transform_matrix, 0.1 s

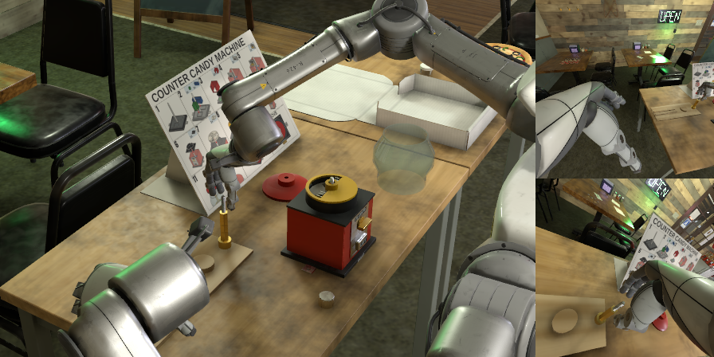R 729 -123 134, 5 -3 -100, 88 -47 5, 42, tips 14 21 134, 25 80 136, 6 80 135, -11 80 131. L 443 450 392, 8 -54 -84, -99 -14 0, 104, tips 9 10 133, 25 -112 135, 6 -113 135, -11 -113 131. Base. Camera -109 1046 1092, 45 -71 -54, -85 -53 0
right matrix: 0.473 0.880 0.048 0.729 0.881 -0.473 -0.027 -0.123 -0.001 0.055 -0.999 0.134; gripper: 0.042; thumb: 0.014 0.021 0.134; index: 0.025 0.080 0.136; middle: 0.006 0.080 0.135; ring: -0.011 0.080 0.131
left matrix: 0.116 -0.990 0.077 0.443 -0.830 -0.139 -0.540 0.450 0.545 -0.001 -0.838 0.392; gripper: 0.104; thumb: 0.009 0.010 0.133; index: 0.025 -0.112 0.135; middle: 0.006 -0.113 0.135; ring: -0.011 -0.113 0.131
base: 0.000 0.000 0.000

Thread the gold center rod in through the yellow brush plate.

right matrix: 0.473 0.880 0.050 0.728 0.881 -0.473 -0.017 -0.123 0.008 0.052 -0.999 0.110; thumb: 0.014 0.022 0.134; middle: 0.006 0.079 0.135
left matrix: 0.115 -0.990 0.077 0.443 -0.830 -0.139 -0.540 0.449 0.545 -0.002 -0.838 0.392
